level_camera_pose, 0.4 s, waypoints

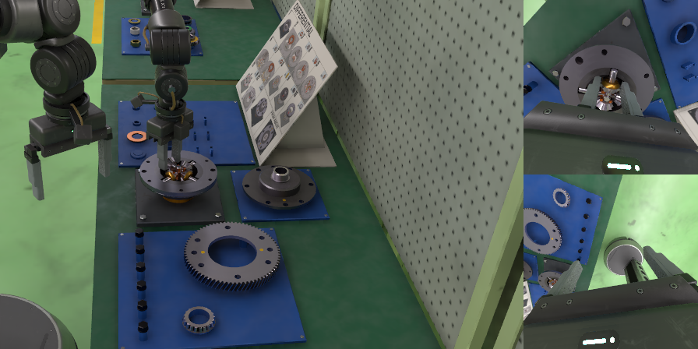R -254 676 967, 0 100 0, -75 0 -66, 110. L -137 900 1396, 0 100 0, 58 0 82, 35. Base. Camera 987, 5 55 83, 100 -9 0
R436669492500600500425500434110 L466725599500600500558500582035 B500500500

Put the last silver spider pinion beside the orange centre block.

L466726599500600500558500582031
